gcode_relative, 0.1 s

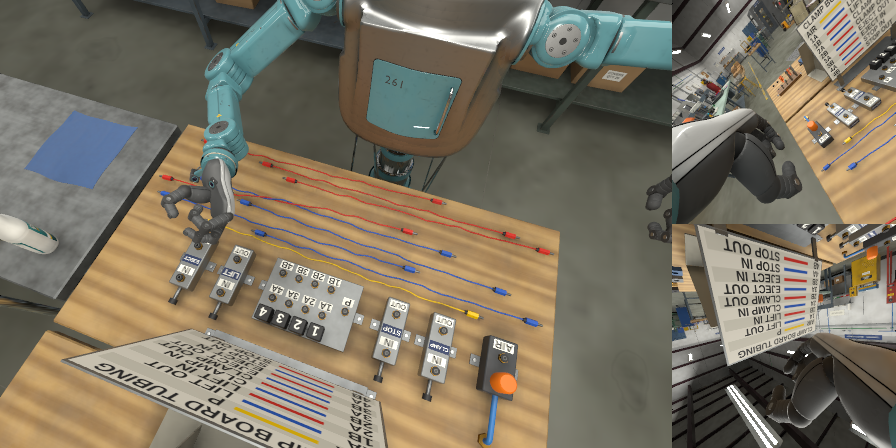R 635 -273 355, 82 -23 52, 41 87 -27, 12, tips 17 28 107, 18 66 108, 6 44 74. L 390 412 362, 0 0 -100, -100 0 0, 12, tips 17 -28 106, 18 -66 107, 6 -43 74. Base. Camera 746 30 806, -39 -14 -91, -33 94 0

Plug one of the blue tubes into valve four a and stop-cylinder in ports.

T1 G91 G1 X-9.9 Y-46.5 Z-35.8 A7.8 B7.1 C-6.3 S12.6
T2 G91 G1 X0.0 Y0.0 Z0.0 A0.0 B0.0 C0.0 S11.8
